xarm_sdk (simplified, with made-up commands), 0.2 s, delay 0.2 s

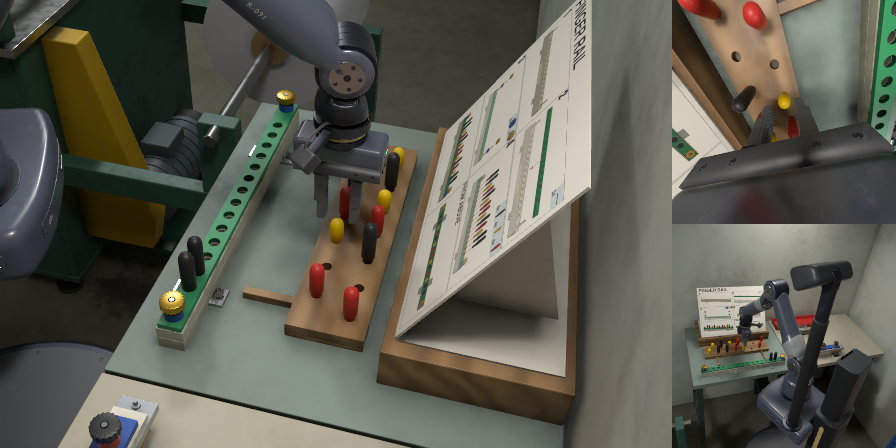R 544 -58 78, 1 0 -100, -92 40 -1, 32. Base. Camera 389 -804 745, 15 72 -67, 99 -16 4
arm.set_servo_cartesian([544.0, -58.5, 78.4, -179.5, -0.1, -113.6])
arm.set_gripper_position(250)
base.move(0.0, 0.0, 0.0)

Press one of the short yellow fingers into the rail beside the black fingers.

arm.set_servo_cartesian([542.4, -58.5, 64.8, -179.5, 0.0, -113.6])
base.move(-0.1, 0.0, 0.0)
